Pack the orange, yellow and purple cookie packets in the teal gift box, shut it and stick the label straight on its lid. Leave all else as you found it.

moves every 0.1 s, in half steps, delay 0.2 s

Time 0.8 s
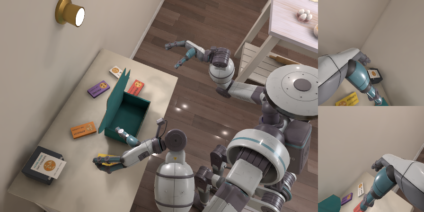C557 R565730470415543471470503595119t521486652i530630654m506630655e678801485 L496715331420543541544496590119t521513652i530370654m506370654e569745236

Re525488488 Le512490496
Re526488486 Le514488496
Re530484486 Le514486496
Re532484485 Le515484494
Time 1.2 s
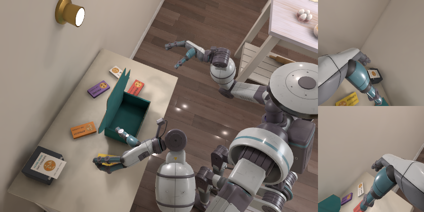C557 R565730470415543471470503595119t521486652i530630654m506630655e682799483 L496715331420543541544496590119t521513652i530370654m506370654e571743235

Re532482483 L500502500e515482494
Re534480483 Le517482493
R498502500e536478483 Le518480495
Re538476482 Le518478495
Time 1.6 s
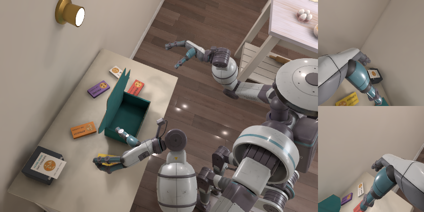C557 R565730470415543471470503595119t521486652i530630654m506630655e689795479 L496715331420543541544496590119t521513652i530370654m506370654e575739234

R500502500e538474480 L502502500e519478493
Re538474480 Le520476495
Re536472481 Le520476495
R500502500e536472481 L500502500e518476495
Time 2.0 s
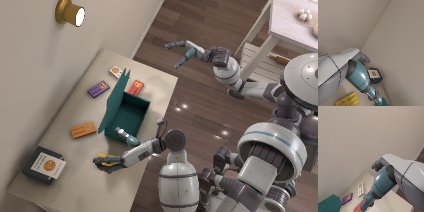C557 R565730470415544471469503595119t521486652i530630654m506630655e695791476 L496715331420543541544496590119t521513652i530370654m506370654e578736233

Re534470481 Le518476495
R500502500e533470479 Le518476495
Re533468479 Le518474495
R500502500e534466481 Le518472495
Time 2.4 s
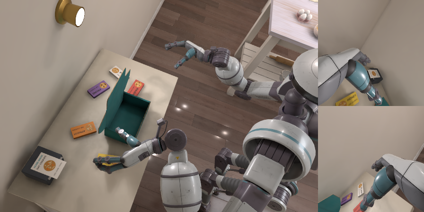C557 R565730470415544471469503595119t521486652i530630654m506630655e703784472 L496715332420543541544496590119t521513652i530370654m506370654e582729232

Re534464481 Le518470495
Re532462481 L502502500e518470495
Re532460481 Le518470497
Re532458481 Le518470497
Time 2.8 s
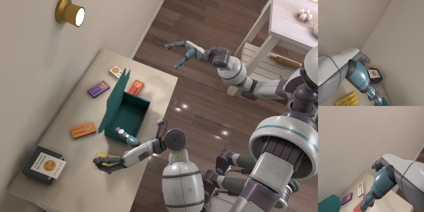C557 R565730470415544471469503595119t521486652i530630654m506630655e710777468 L496715331420543541544496590119t521513652i530370654m506370654e586724231

R500500500e529456480 Le516468498
Re529454480 Le516466498
R500500500e530452482 L500500500e516466498
Re528450482 Le514466498
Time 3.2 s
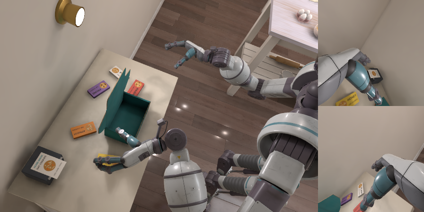C557 R565730470415544471469503595119t521486652i530630654m506630655e716768464 L496715331420543541544496590119t521513652i530370654m506370654e589717230

R500500500e522458485 L502500500e512472498
R500500500e516466488 Le512480500
Re513474490 L500500500e510488501
R500494500e509476491 Le508488501
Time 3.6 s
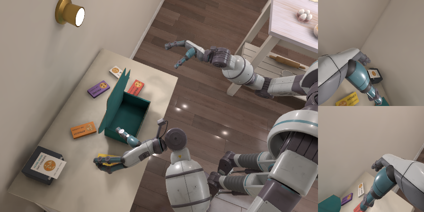C557 R565730470415543471469503595119t521486652i530630654m506630655e720761462 L496715331420543541544496590119t521513652i530370654m506370654e591713230

Re507480493 L500496500e506490501
R500496500 Le506494501
R500496500
L500496500
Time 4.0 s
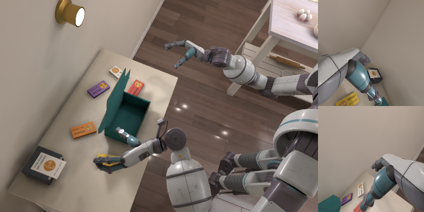C557 R565730470415544471469503595119t521486652i530630654m506630655e723755459 L496715331420543541544496590119t521513652i530370654m506370654e593710231

L500498500
hold
hold
hold
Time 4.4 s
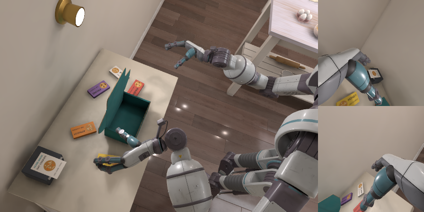C557 R565730470415544471469503595119t521486652i530630654m506630655e723755459 L496715331420543541544496590119t521513652i530370654m506370654e593710231

hold
R502498502 L501496504 B500500501
R507498505500502500500 L501498508500502500500 B501500503
R514498510 L502498516 B502501505
R520498513500504500500e522494499 L505498522500504500500 B504502508
R526500517500504500500e528494500 L506498527500504500500 B504502510
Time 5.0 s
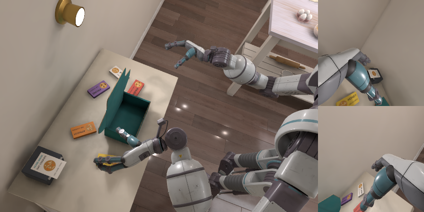C557 R565730470415544471469503595119t521486652i530630654m506630655e723755459 L496715332420543541544496590119t521513652i530370654m506370654e593710231

R531498520500506500500e532496500 L506500531500506500500 B505502513
R539504523500506500500e538500501 L509504537500506500500 B506502515
R545494525500508502500e540498501 L511496543500508502500e482510520 B507503518
R549498529500508500500 L511496549500508500500e480512524 B508503519
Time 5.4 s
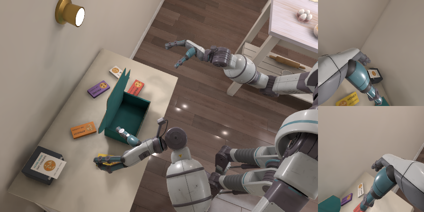C557 R565730470415544471470504595119t521486652i530630654m506630655e724754461 L496715332420544541544496590119t521513652i530370654m506370654e593713231

R551500532500508500500 L511500553500510500500e482518528 B509504521
R555500534500508500500 L512498555502510500500e484522531 B509504522
R560502534500510500500 L514502559500510500500e484526533 B509504524
R564498535500510500500 L513498560500510500500e482526537 B510504524
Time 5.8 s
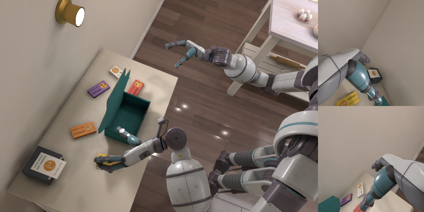C557 R565730470415543472470503595119t521486652i530630654m506630655e724753465 L496715332420543541544496590119t521513652i530370654m506370654e593716232

R565500536500510500500 L516500562500510500500e483528536 B510504525
R562500537500510500500 L515498564502510500500e482526538 B510505526
R562500536500510500500 L514498564500510500500e484526538 B510505526
R563500536500510500500 L514500562500512500500e483526538 B510505525
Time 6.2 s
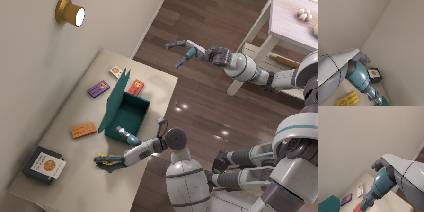C557 R566730470415543472470503595119t521486652i530630654m506630655e725752467 L496715332420543541544496590119t521513652i530370654m506370654e593720233

R563500535500510500500 L513502561500512500500e484526535 B510504525
R562502536500510500500 L514502559500510500500e486524535 B510504524
R559496535500510500500 L514494557502508502500e485520535 B510504523
R555500533500510500500 L513498555500508500500 B509504522
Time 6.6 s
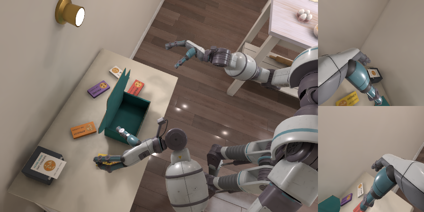C557 R565730470415544471470503595119t521486652i530630654m506630655e726749470 L496715332420544542545496589119t521514652i530370654m506370654e593726235

R549504528500508500500 L513502550500508500500 B508503521
R545500526500508500500 L511500544500508500500 B507503519
R541498524500506500500 L510498540500508500500 B506503516
R537500522500506500500 L509500536500506500500e489510519 B506503514
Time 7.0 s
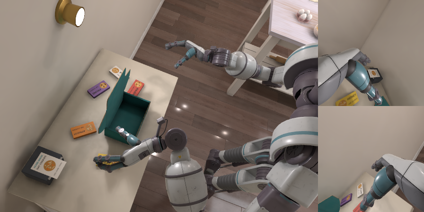C557 R565730470415543472470503595119t521486652i530630654m506630655e727746472 L496715332420544541544496590119t521514652i530370654m506370654e594730237

R530500517500506500500 L507500530500506500500e489506514 B505502512
R522500512 L504498523e492504511 B504501510
R517500509 L503500517e496506509 B503501507
R511498506500502500500 L504498511502502500500e497504506 B502501504
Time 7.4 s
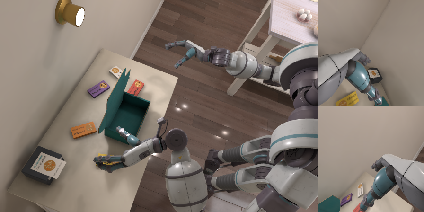C557 R565730470414543472470503595119t521486652i530630654m506630655e727744473 L496715332420544541544496590119t521514652i530370654m506370654e594733238

R507502504
hold
R500498500
hold
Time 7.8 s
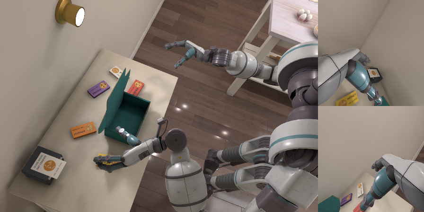C557 R565730470415544472470503595119t521486652i530630654m506630655e727743473 L496715332420543542544496589119t521513652i530370654m506370654e594733238

hold
hold
hold
E492511
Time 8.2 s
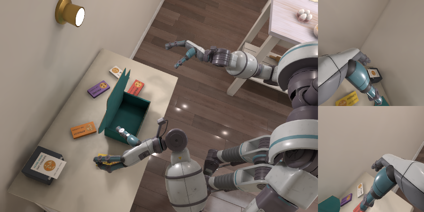C557 R565730470415543472470503595119t521486652i530630654m506630655e727743473 L496715332420543542545496589119t521514652i530370654m506370654e594733238

E473536
E448569
E427597
E420606
E431592
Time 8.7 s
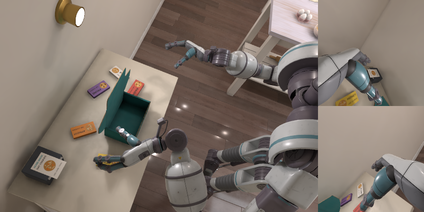C557 R565730470415543472470503595119t521486652i530630654m506630655e727743473 L496715332420543542545496589119t521514652i530370654m506370654e594733238

E455560
hold
hold
hold
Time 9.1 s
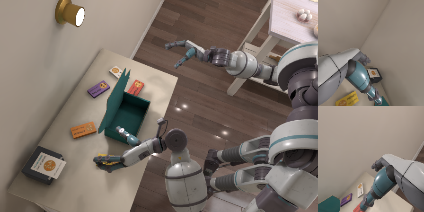C557 R565730470415543472470503595119t521486652i530630654m506630655e727743473 L496715332420543542545496589119t521513652i530370654m506370654e594733238

hold
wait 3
Li498500500m500510500
Li496500500m500537493
Li493500499m501564468
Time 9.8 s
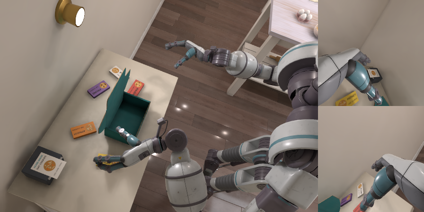C557 R565730470415543472470503595119t521486652i530630654m506630655e727743473 L496715332420543542545496589119t521514652i530370654m506370654e594733238

Li494500499m502560450
Lm503535449
hold
hold
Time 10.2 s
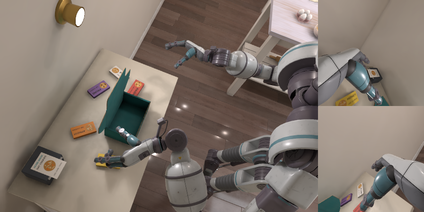C557 R565730470415543472470503595119t521486652i530630654m506630655e727743473 L496715332420543542545496589088t521514652i523371653m507440614e594733238

Lm500501496
hold
hold
hold
Ri499500500m500497500
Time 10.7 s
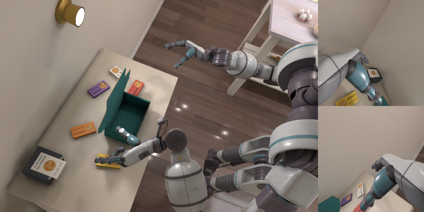C557 R565730470415543472470503595119t521486652i530630654m506630655e727743473 L496715332420543542545496589085t521514652i522371653m508446593e594733238

Ri497500500m500476497
Ri494500500m501442479
Ri493500499m502433450
Rm502453445
Rm502482462
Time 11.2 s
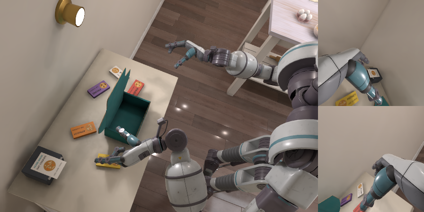C557 R565730470415543472470503595101t521486652i525629653m506586643e727743473 L496715332420543542545496589085t521514652i522371653m508446593e594733238

hold
Rm500500495
Rm500500498
hold
